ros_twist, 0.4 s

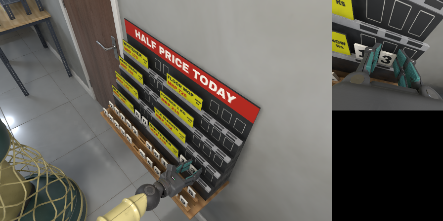R 965 83 143, 62 71 -34, 76 -65 1, 44. Base. Camera 939 -358 989, -11 66 -74, 99 17 -1

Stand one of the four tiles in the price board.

twist: {linear: {x: -0.031, y: -0.032, z: 0.012}, angular: {x: 0.00, y: 0.02, z: 0.00}}
gripper: {position: 0.044}
cmd_vel: {linear: {x: 0.000, y: 0.000}, angular: {z: 0.000}}
